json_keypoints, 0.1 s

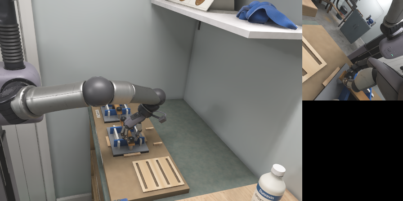R 457 -156 95, 0 0 -100, -100 -2 0, 18, tips 17 23 104, 21 52 105, 4 55 105, -9 36 47. Base. Camera 236 -925 679, 31 84 -45, 95 -31 9
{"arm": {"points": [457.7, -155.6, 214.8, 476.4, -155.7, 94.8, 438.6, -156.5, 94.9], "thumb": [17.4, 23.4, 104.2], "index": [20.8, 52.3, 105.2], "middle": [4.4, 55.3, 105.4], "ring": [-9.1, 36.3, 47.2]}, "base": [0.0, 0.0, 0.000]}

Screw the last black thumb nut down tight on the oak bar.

{"arm": {"points": [458.2, -155.1, 215.3, 468.1, -155.7, 95.3, 448.1, -154.4, 95.3], "thumb": [24.4, 47.4, 94.2], "index": [17.7, 38.8, 100.1], "middle": [4.2, 40.9, 99.2], "ring": [-8.6, 36.0, 47.0]}, "base": [0.1, 0.0, 0.000]}
